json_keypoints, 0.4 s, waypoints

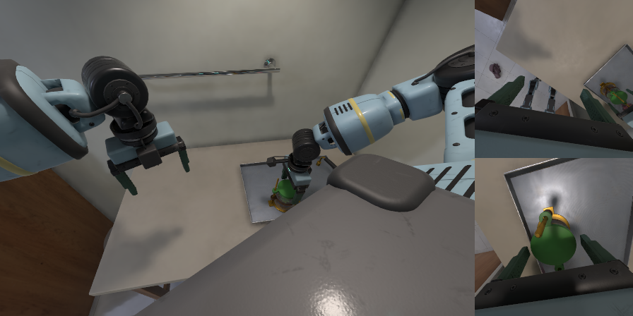R 333 -403 878, 0 0 -100, 91 -41 0, 100. L 431 -32 1091, 0 0 -100, 0 -100 0, 110. Base. Camera 125 -44 1409, 59 -38 -71, -54 -84 0
{"right": {"points": [332.3, -402.3, 998.1, 278.0, -378.1, 877.9, 387.2, -427.3, 878.3]}, "left": {"points": [431.3, -31.8, 1211.5, 431.2, -96.8, 1091.5, 431.2, 33.2, 1091.5]}, "base": [0.0, 0.0, 0.000]}

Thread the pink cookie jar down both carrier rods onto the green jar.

{"right": {"points": [316.7, -433.1, 1028.9, 263.0, -407.8, 908.6, 371.3, -458.8, 909.1]}, "left": {"points": [430.9, -31.7, 1211.8, 430.9, -96.7, 1091.7, 430.9, 33.3, 1091.8]}, "base": [-0.7, 0.0, 0.000]}
